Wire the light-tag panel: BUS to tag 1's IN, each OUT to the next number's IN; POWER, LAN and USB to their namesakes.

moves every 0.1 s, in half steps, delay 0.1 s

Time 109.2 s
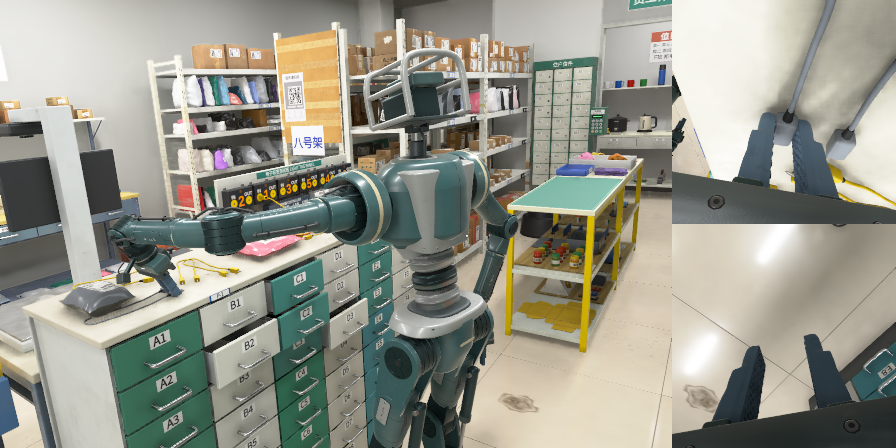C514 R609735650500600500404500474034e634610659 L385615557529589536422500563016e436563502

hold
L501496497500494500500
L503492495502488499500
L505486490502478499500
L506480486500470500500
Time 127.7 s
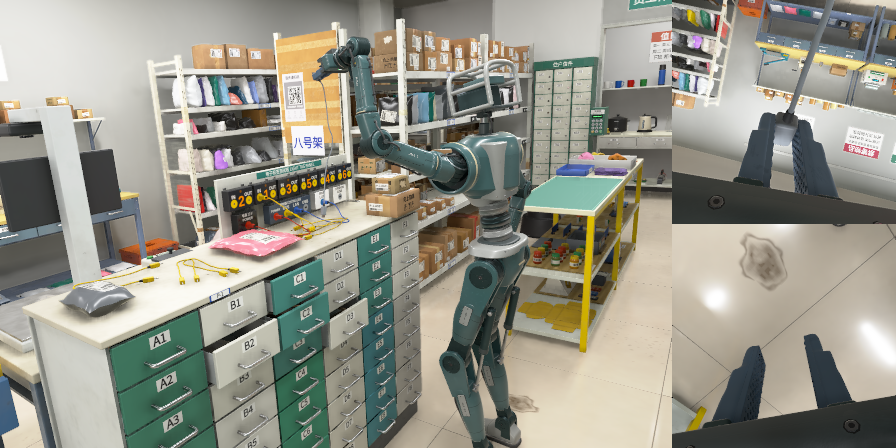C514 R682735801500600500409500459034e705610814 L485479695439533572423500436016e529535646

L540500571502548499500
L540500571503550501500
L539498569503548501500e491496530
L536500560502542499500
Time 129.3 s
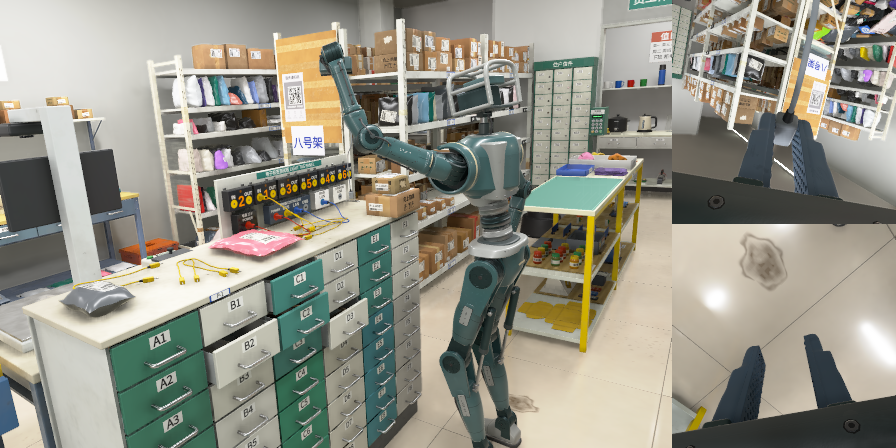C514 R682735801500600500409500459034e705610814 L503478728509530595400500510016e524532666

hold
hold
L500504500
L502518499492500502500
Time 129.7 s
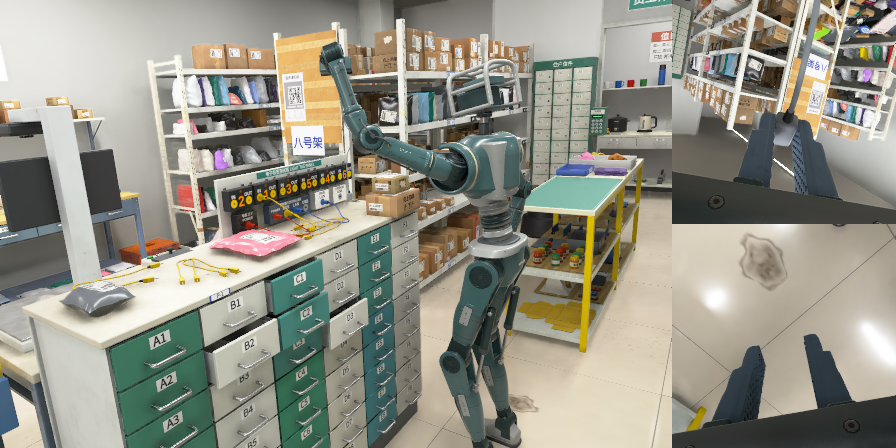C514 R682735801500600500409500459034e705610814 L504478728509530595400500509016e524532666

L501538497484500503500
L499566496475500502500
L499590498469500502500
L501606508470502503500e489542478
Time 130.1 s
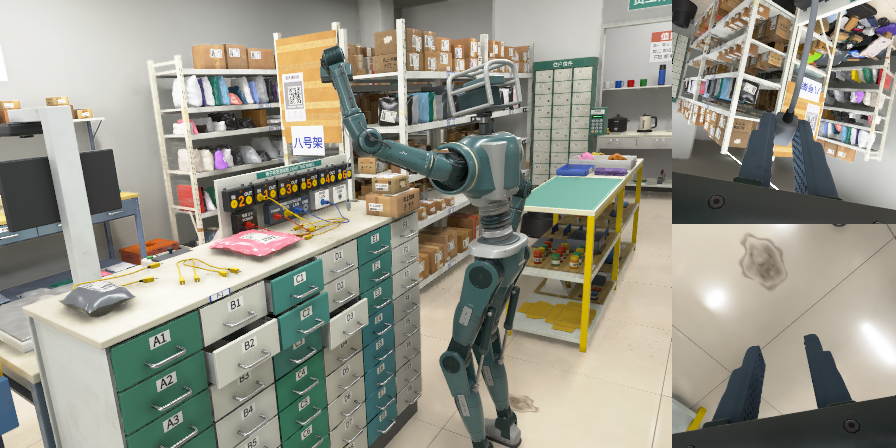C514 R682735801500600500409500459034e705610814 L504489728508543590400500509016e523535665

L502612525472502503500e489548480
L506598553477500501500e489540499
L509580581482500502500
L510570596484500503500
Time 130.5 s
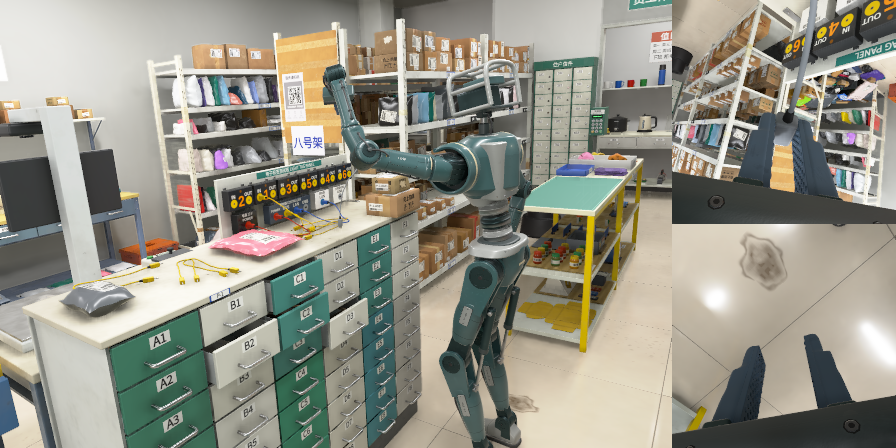C514 R682735801500600500409500459034e705610814 L504512736508560580400500509016e520544662

L510566598486500502500
L510566596485498500500
L510566596485492500500
L507570594485482500500
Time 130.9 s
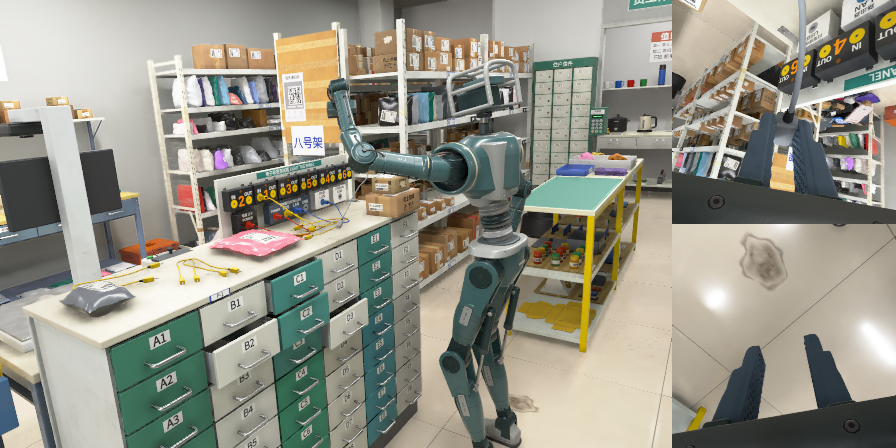C514 R682735801500600500409500459034e705610814 L506527758506569572400500508016e518548672

L505574589484474501500
L505580580484466501500e502502546
L505586576483460499500
L506592570480458496500
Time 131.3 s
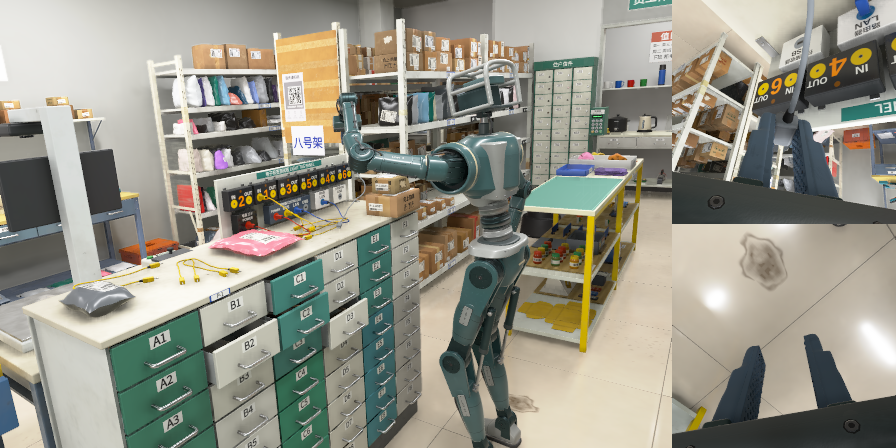C514 R682735801500600500409500459034e705610814 L507544778491578562401500486016e518549684

L504596566479456494500
L505598561481454493500
L506598559483454493500
L506598557491454497500
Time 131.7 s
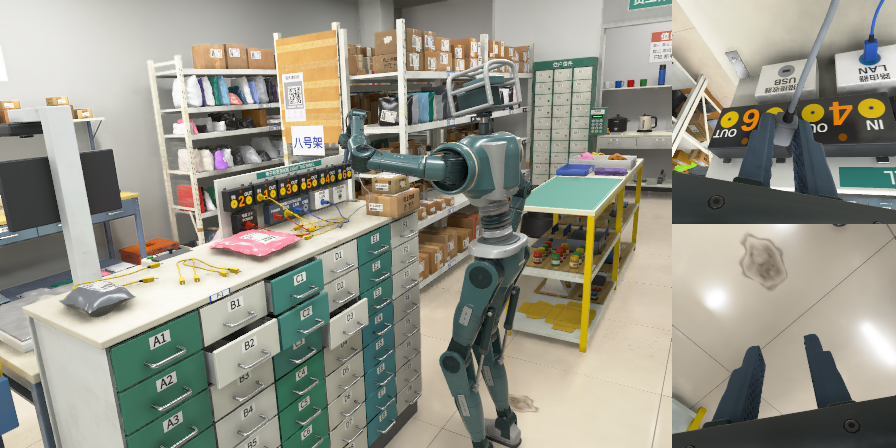C514 R682735801500600500409500459034e705610814 L508566792477587543412500453016e520551699

L506600557497456499500e521530558
L503604549502462499500e518534551
L500604540503466501500e518540543
L497600524503472501500e513544527
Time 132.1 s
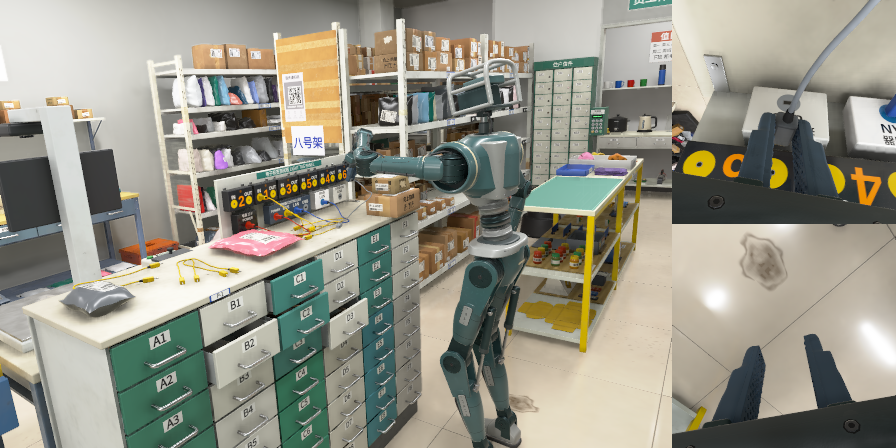C514 R682735801500600500409500459034e705610814 L509589804466589532431500428016e525558712

L495588510500480500500e509540514
L495564504500490500500e505532509
L497542503500496500500e503518501
L498520501
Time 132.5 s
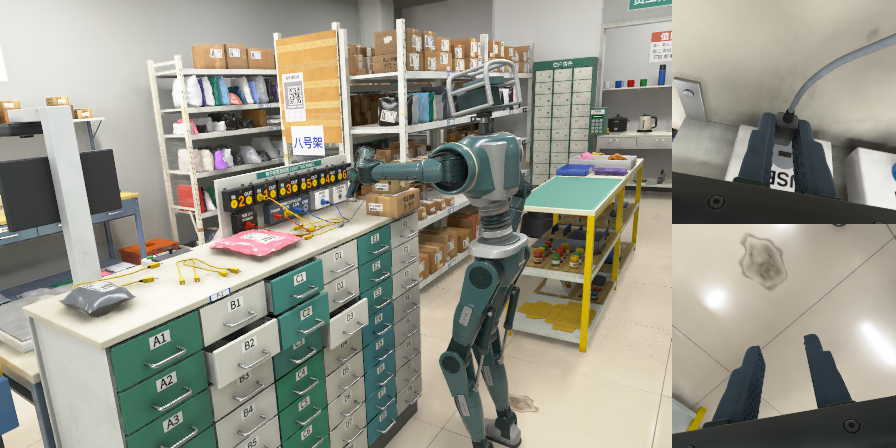C514 R682735801500600500409500459034e705610814 L508606807462588527441499419016e527567717

L500506500
hold
hold
L493494498
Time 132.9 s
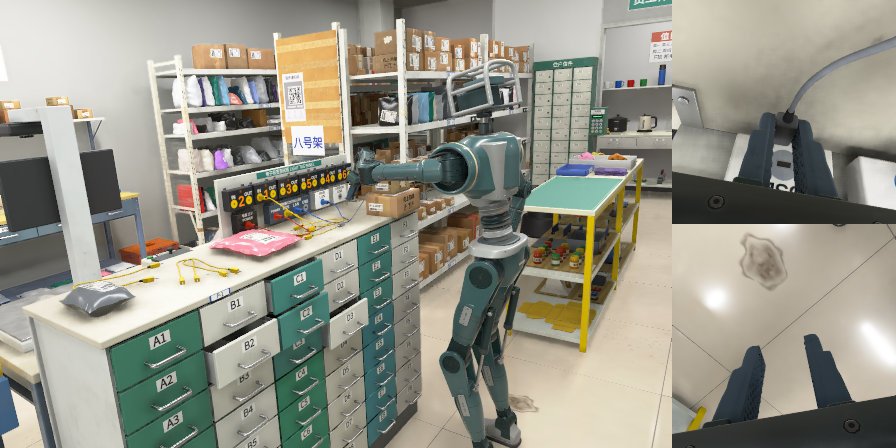C514 R682735801500600500409500459034e705610814 L508608807462588527441499419016e527567717

L487490498502500499500
L483488499
L481490500
L486494502
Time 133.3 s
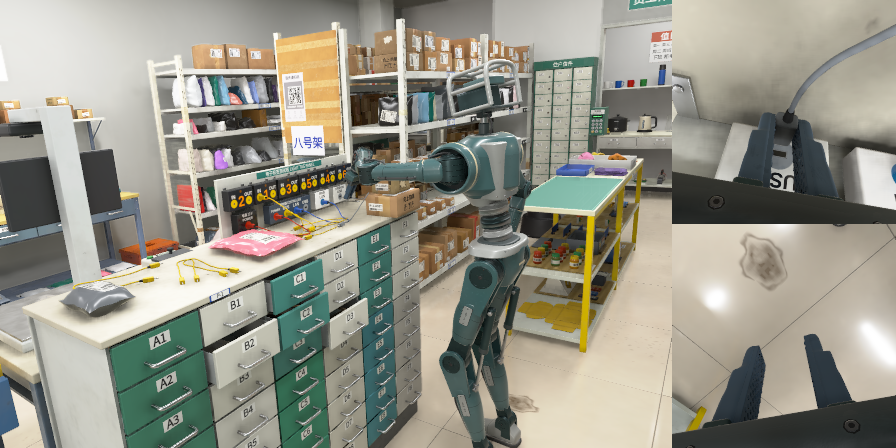C514 R682735801500600500409500459034e705610814 L505606806462588528441500419016e527567716

L489498506
L490500507
L490500509
L490500507
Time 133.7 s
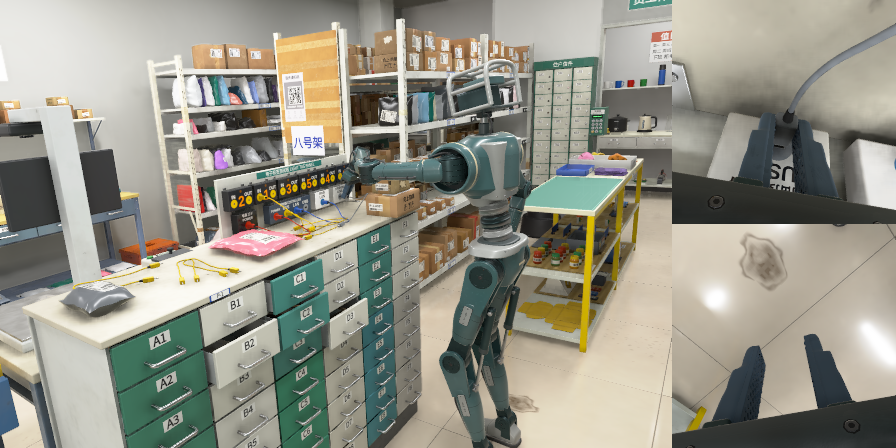C514 R682735801500600500409500459034e705610814 L502606808462588528441500419016e528566717

L488500508
L481500512503498503500
L474500519504498507500
L471500520504500507500
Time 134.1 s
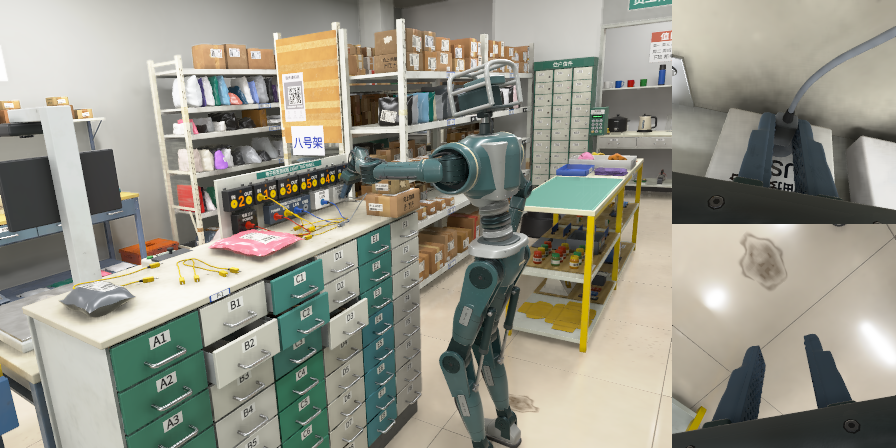C514 R682735801500600500409500459034e705610814 L501606809462588527441500419016e529566719

L473500519506500506500
L471500520
L474500519
L485500511506500504500
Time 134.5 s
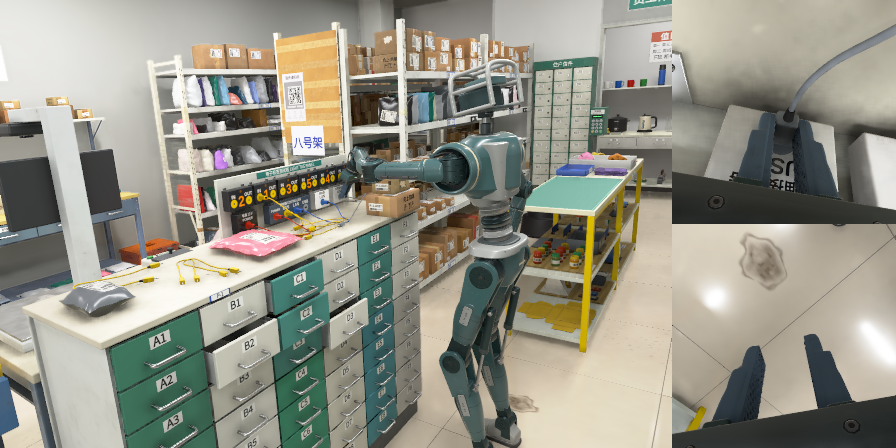C514 R682735801500600501409500459034e705610814 L500606809462588527441500419016e530566721

L493500504503500501500
L496500501
hold
hold
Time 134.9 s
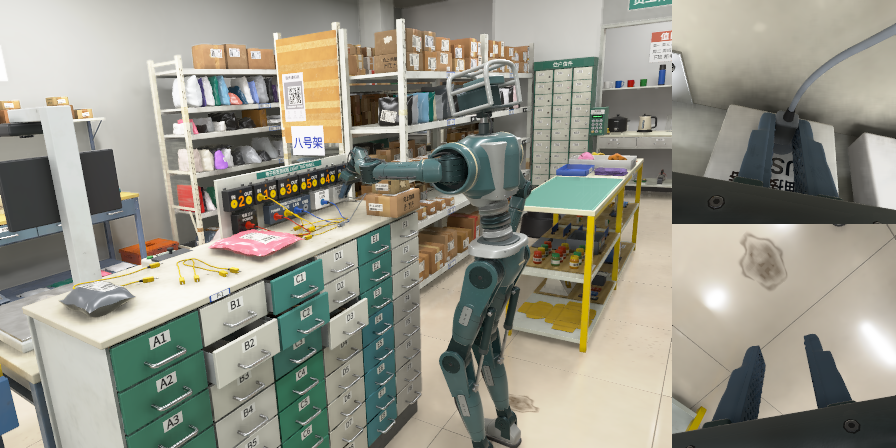C514 R682735801500600500409500459034e705610814 L500606809462588528441500419016e529566720

L498500501
L502500499
L498500501
L495500504500500500513
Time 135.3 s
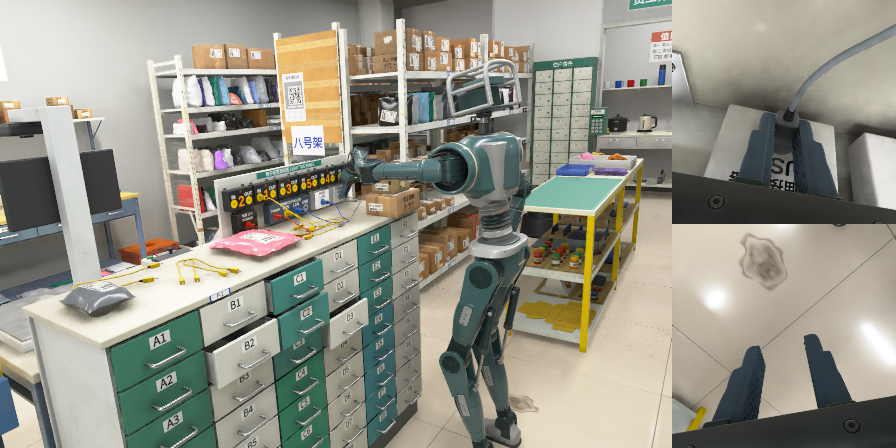C514 R682735801500600500409500459034e705610814 L500606809462588528441500419016e529567719

L497500503
L498500501
L501500497
hold
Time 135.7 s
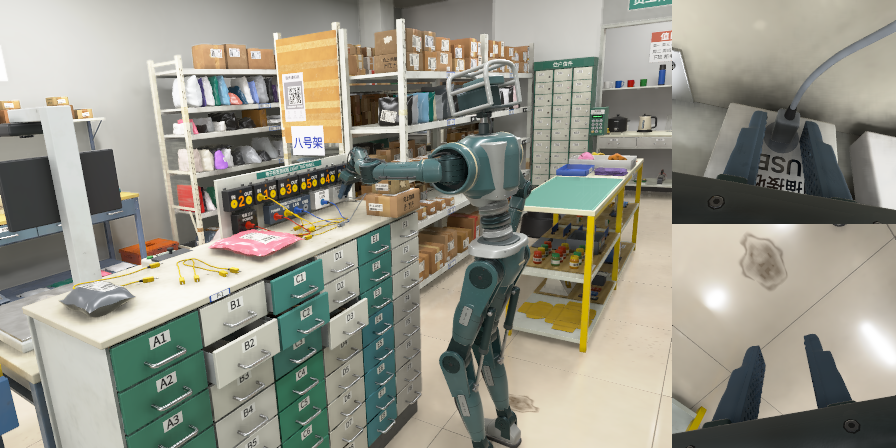C514 R682735801500600500409500459034e705610814 L500605809462588528441500419029e529566720

hold
hold
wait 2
L506486494
L514472485500498500500
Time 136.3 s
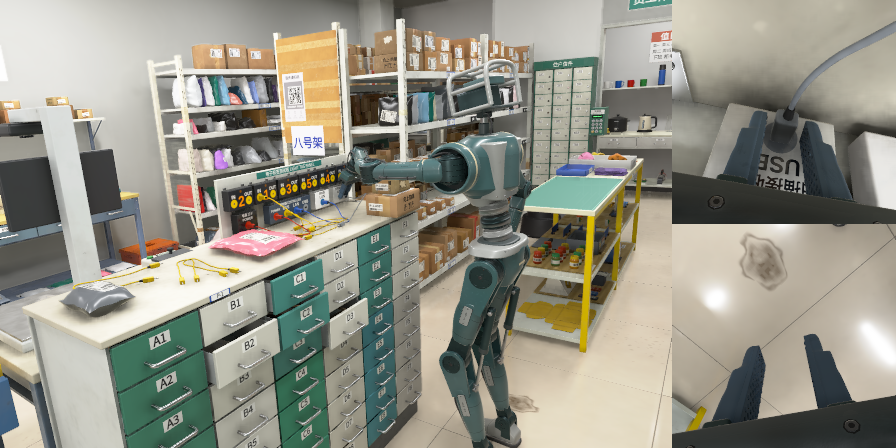C514 R682735801500600500409500459034e705610814 L500605809462588528441500419029e529566719

L519456469500494500500
L519448448500486500500e478472465
L507454418500470500500e472474446
L497464392499452498500
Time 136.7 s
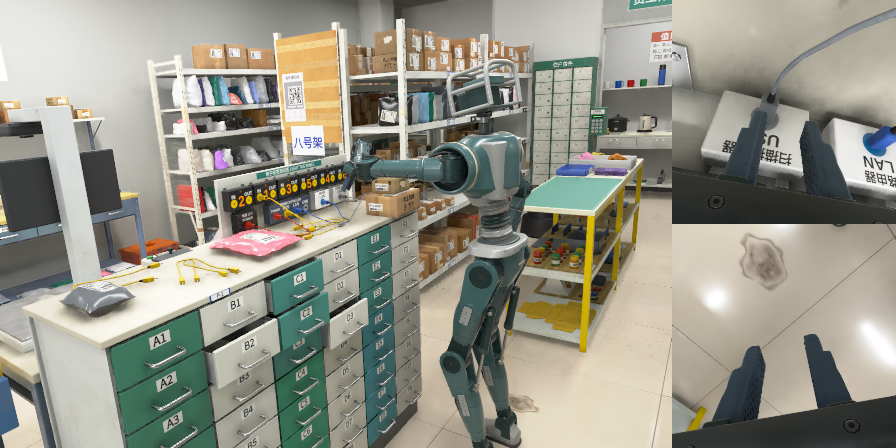C514 R682735801500600500409500459034e705610814 L504595800459588525448500415029e525563714

L489472382497440499500
L487474380498432501500e482484449
L489482382500430500500e484468444
L491490385499428498500e489456445
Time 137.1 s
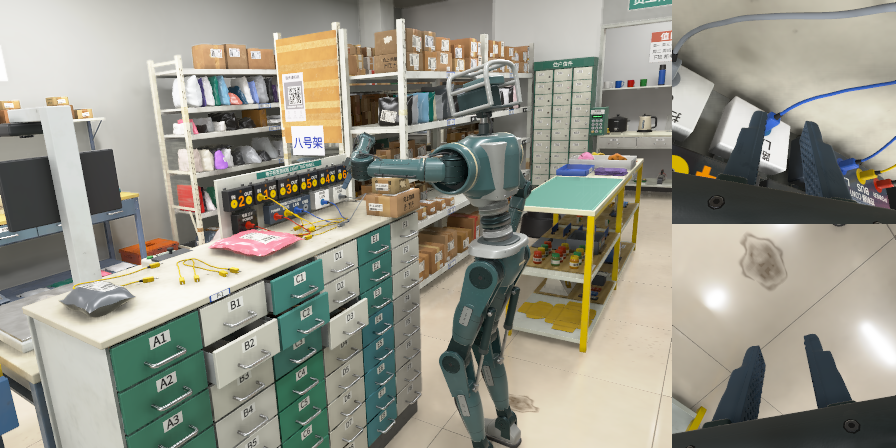C514 R682735801500600500409500459034e705610814 L502589774453588505492501400029e520559701

L491496387497428499500e494454447
L491500387497428499503e497452444
L493506387499428498500e499456439
L494510384500428500500e503460436
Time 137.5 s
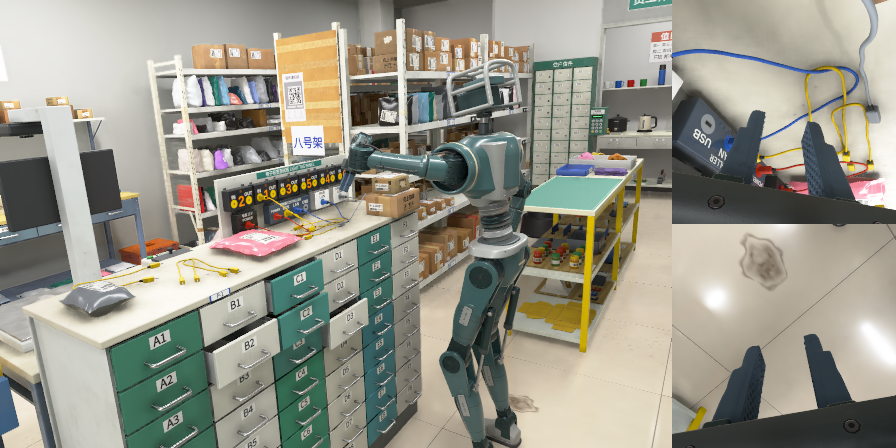C514 R682735801500600500409500459034e705610814 L500589749458588480544500410032e518550688

L496516382498432501500e507462429
L497522385499436498500e512462427
L497536404499448498500e512474439
L498546429500462500500e506496454
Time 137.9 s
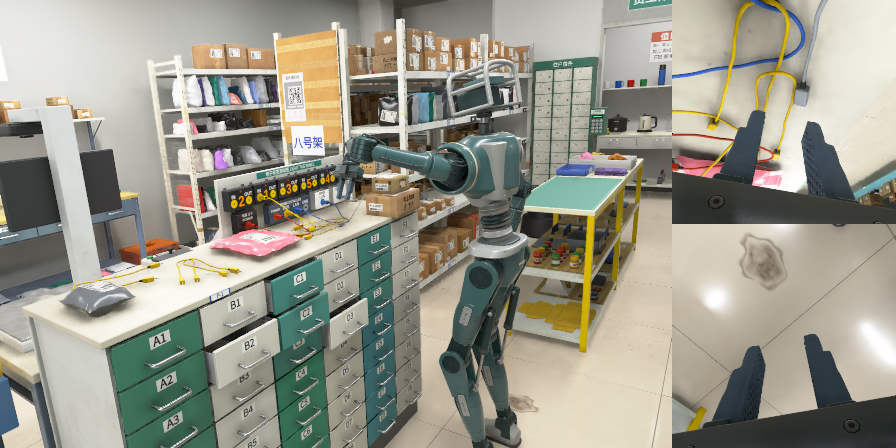C514 R682735801500600500409500459034e705610814 L500593724473589462582500443032e520541672

L500544460500478500500
L501536485499490498500
L499522496
hold
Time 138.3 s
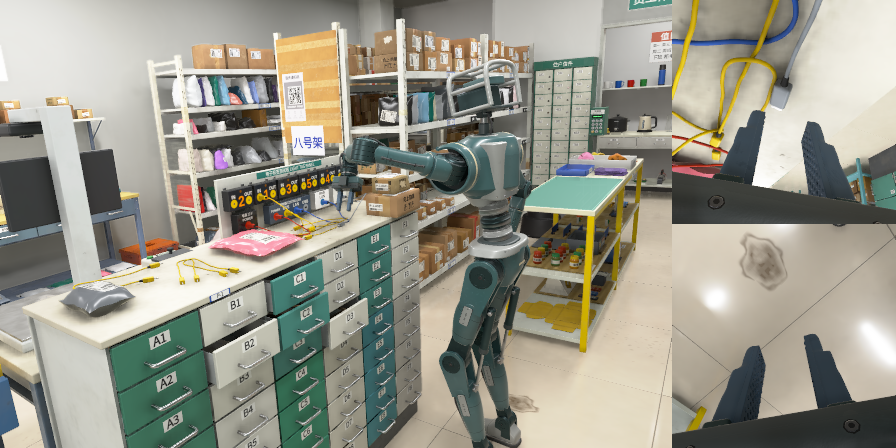C514 R682735801500600500409500459034e705610814 L500602716480589459590500456032e520542665

L500500500
hold
L500502500500500500495
L494514494
L487528487502500499494
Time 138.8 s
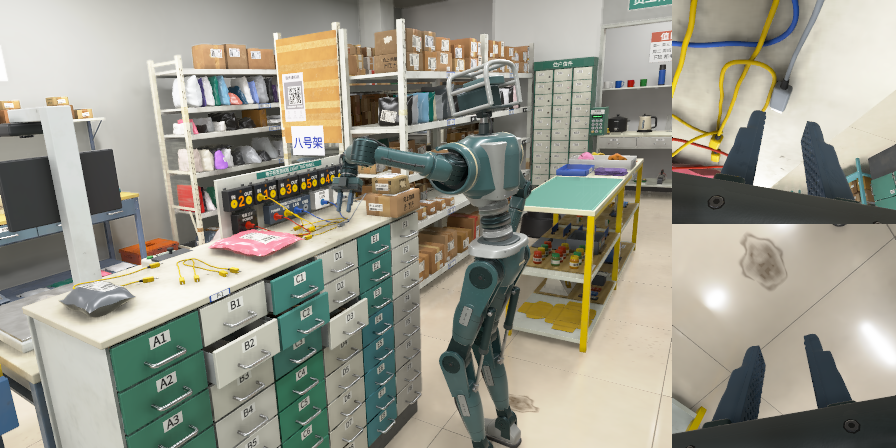C514 R682735801500600500409500459034e705610814 L500602716480589459590500455027e520543665

L487538485502502499500
L489544487
L496538493
L497524499
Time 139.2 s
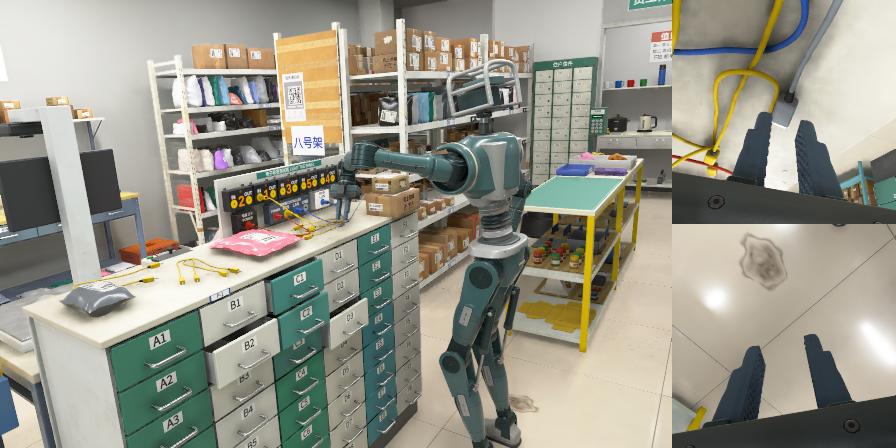C514 R682735801500600500409500459034e705610814 L497610713480589459589500455021e520546663

L500512500
hold
hold
L500500500502502499479
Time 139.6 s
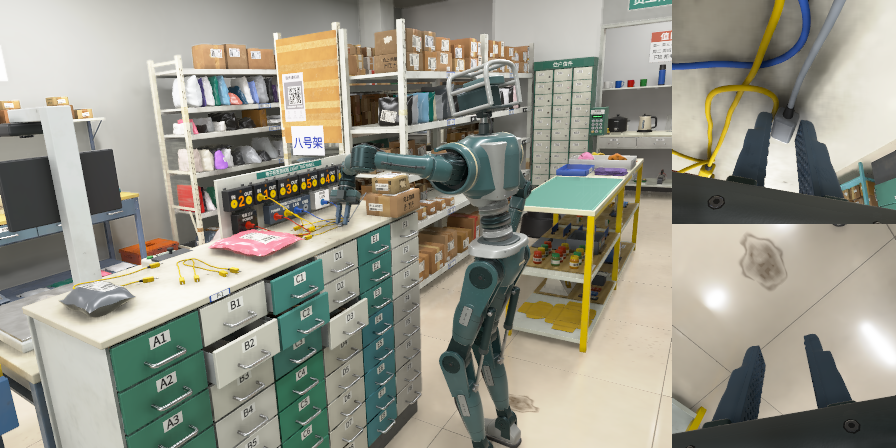C514 R682735801500600500409500459034e705610814 L497614713480589459589500455021e519548663

hold
L500500500500500500500
hold
hold
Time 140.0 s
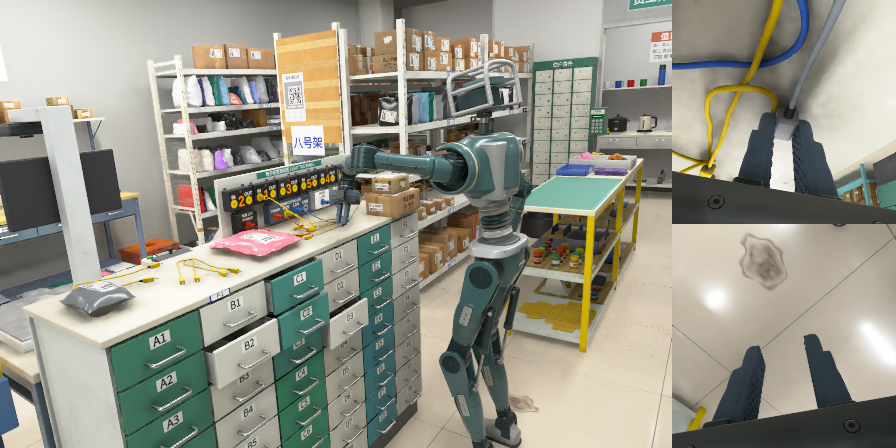C514 R682735801500600500409500459034e705610814 L497614713479589460589500454016e519548663

hold
L500482500e503486497
L499462503500502500500
L499442503500516500500
L494430506500532500500
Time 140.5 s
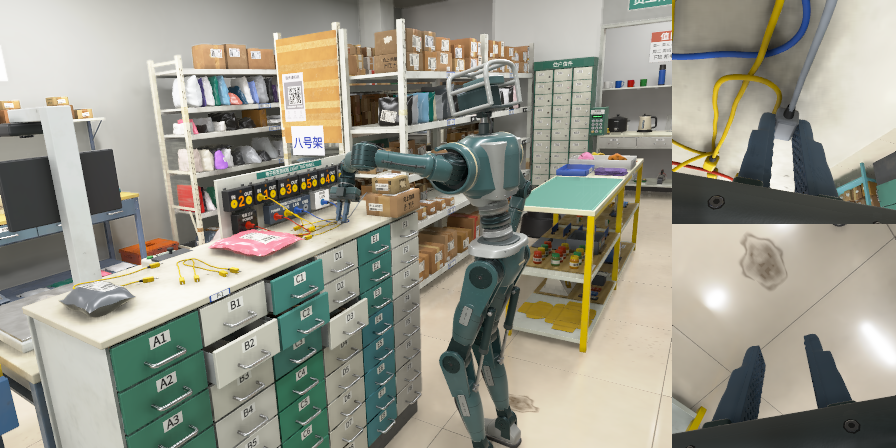C514 R682735801500600500409500459034e705610814 L497610713479589460589500454016e520546662

L488424521500550500500
L481424538498564501500e510470497
L474440557498572501500e507472508
L468458569500572500500e502482514
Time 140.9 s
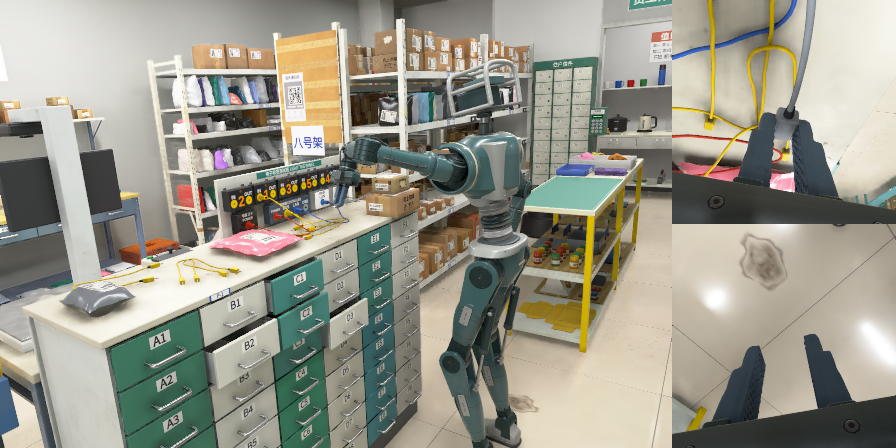C514 R682735801500600500409500459034e705610814 L494594718466589470566500425016e522540660

L467472574500572500500e500492513
L467482574501572502500e499496511
L471506572503574501500
L475530567502574499500
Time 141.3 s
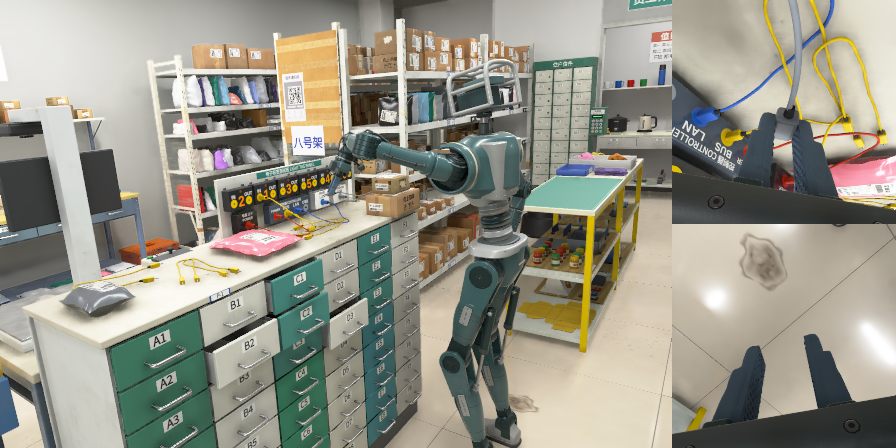C514 R682735801500600500409500459034e705610814 L487586734454589492517500401016e522537663

L480556555500572500500
L482574543500570500500
L475574541502562499500e491536499
L465560541502548499500e492528513
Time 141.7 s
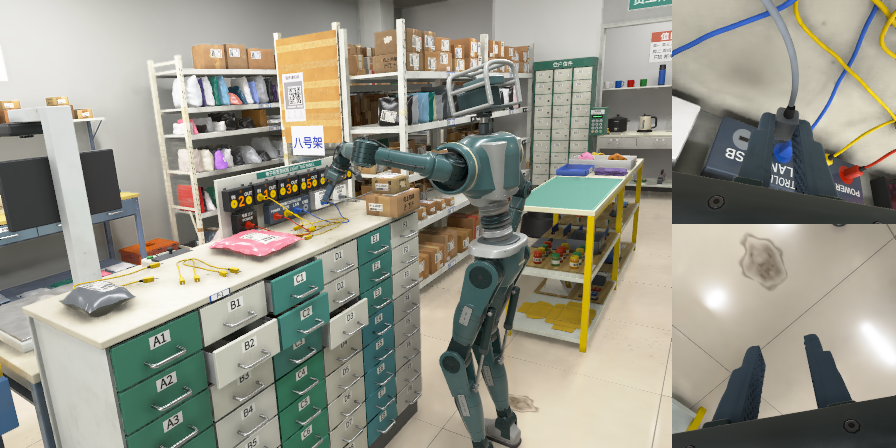C514 R682735801500600500409500459034e705610814 L482597746457589517462499407016e520544663

L465538534500528500500e493518523
L471518526500512500500e495510525
L485506513e498504513
hold
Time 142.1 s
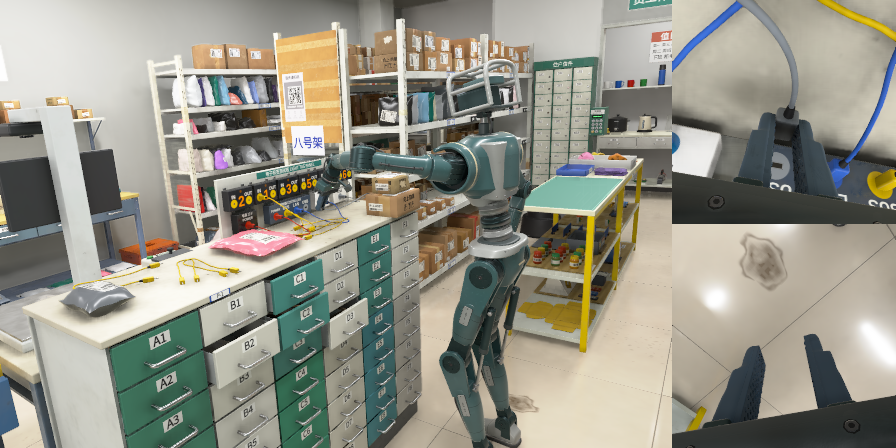C514 R682735801500600500409500459034e705610814 L474606754462589527441500419016e518549668

L500500500
hold
L498500501501500502500
L490498501503500503500
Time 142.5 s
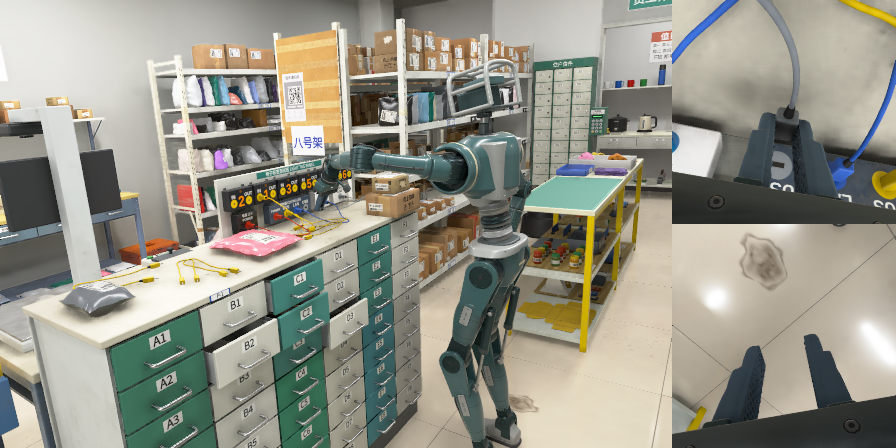C514 R682735801500600500409500459034e705610814 L474606755462588528441500419016e518549669

L480494504504500505500
L472492511504500505500
L471494515503500503500
L475496514
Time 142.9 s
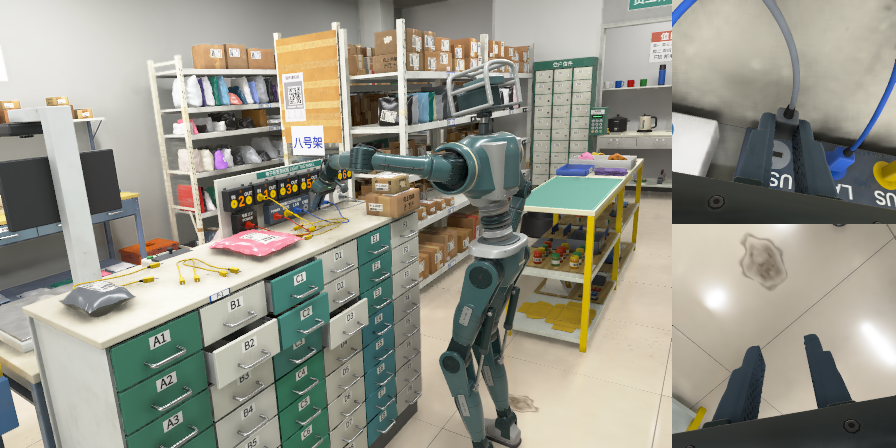C514 R682735801500600500409500459034e705610814 L470605756459586530441500419016e518549669

L479496513501500502500
L483498512
L487500511
L490500507
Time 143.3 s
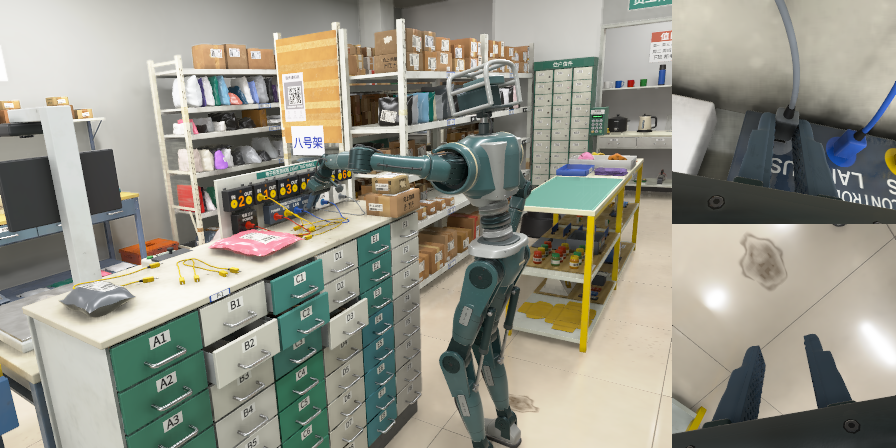C514 R682735801500600500409500459034e705610814 L465604759459586530441500419016e518550673

L488500508
L481500514503500503500
L474502519504500507500
L471502520507500508500
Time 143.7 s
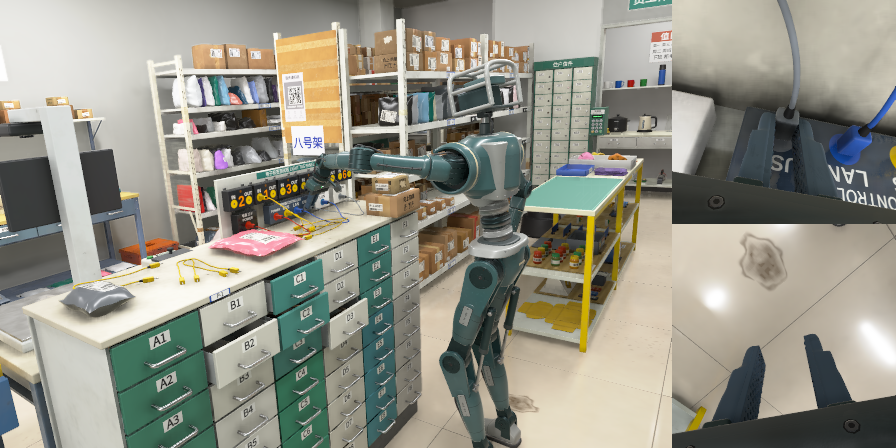C514 R682735801500600500409500459034e705610814 L464604760459586530441500419016e517551676

L473500519
L471500520506500506500
L473500519e501496508
L485500511504500505500
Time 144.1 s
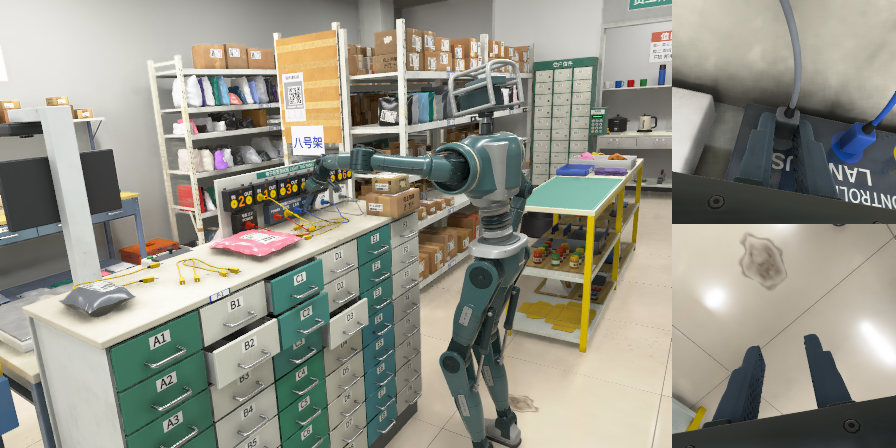C514 R682735801500600501409500459034e705610814 L463604760459586531441500420016e517551677

L493500504501500502500
L495500504
L495500504
hold
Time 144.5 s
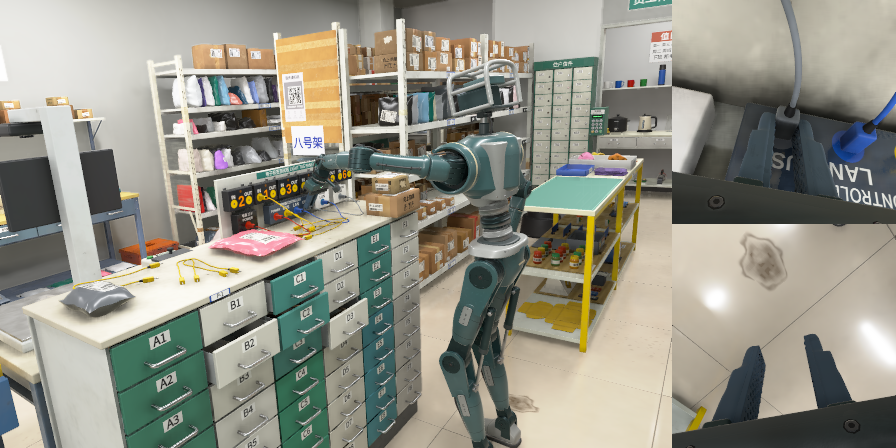C514 R682735801500600500409500459034e705610814 L463604761459586530440500420016e517550676

hold
L498500501
L502500499
L498500501
L495500504500500500513
hold
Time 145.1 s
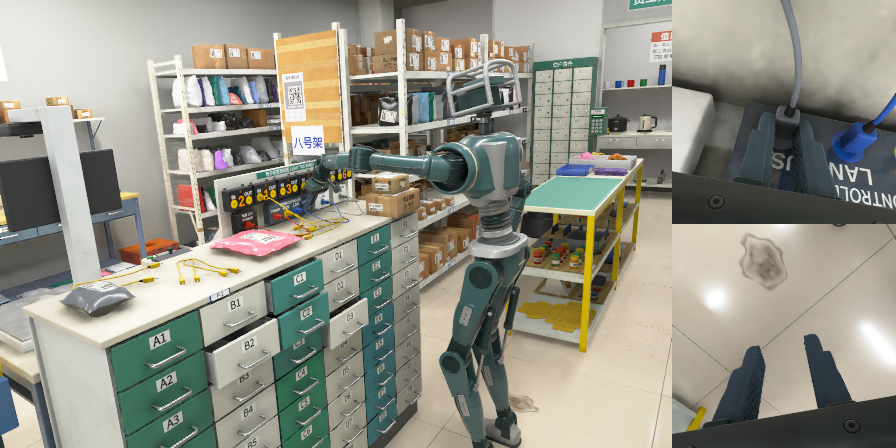C514 R682735801500600500409500459034e705610814 L463604761458585531440500420016e517550676

L498500501
hold
hold
hold
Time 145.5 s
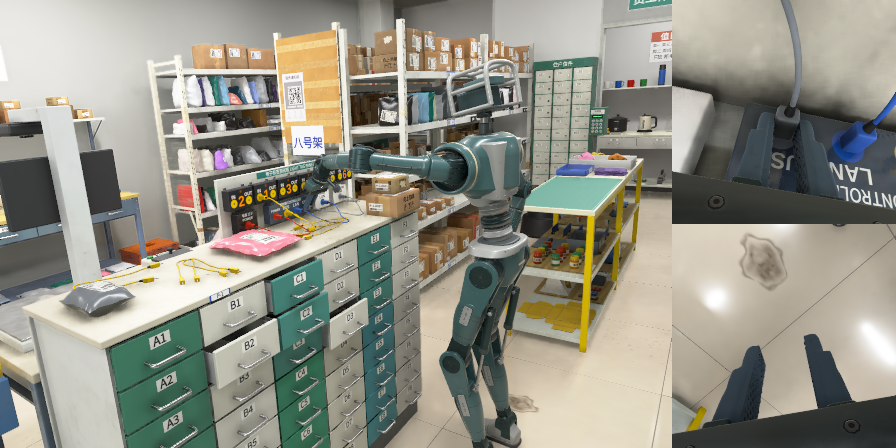C514 R682735801500600500409500459034e705610814 L463604761458586531441500420022e517550676

hold
hold
hold
L506486494
L514472485
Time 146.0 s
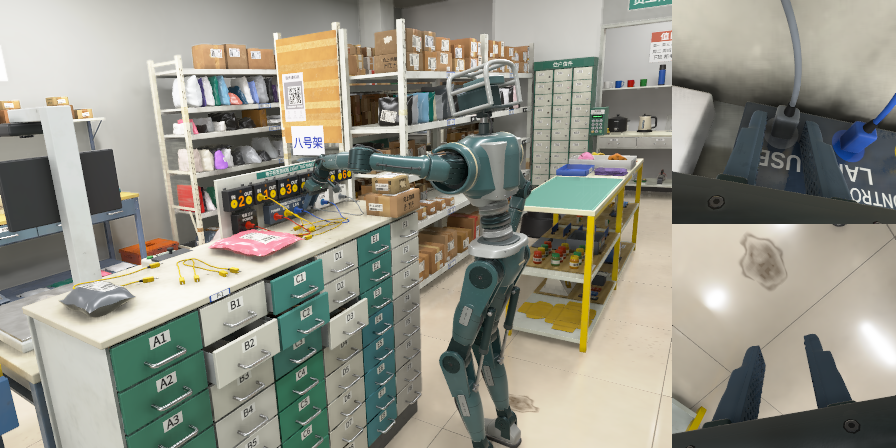C514 R682735801500600500409500459034e705610814 L463604760458585531441500420029e517550676

L517458469500494500500
L516450453499484498500
L502452428499466498500e511474455
L486458410499448498500e511476461
